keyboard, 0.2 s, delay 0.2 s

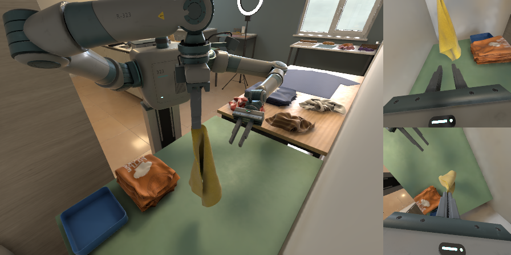R 3 266 403, 0 100 0, 10 0 -100, 3. L 169 481 573, -50 42 -76, -81 8 58, 30. Base. Camera 699, -2 57 82, 100 4 0

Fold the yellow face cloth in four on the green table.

R> w1 k1 e4 x3 L> a5 s8 k1 q1 j1 x1
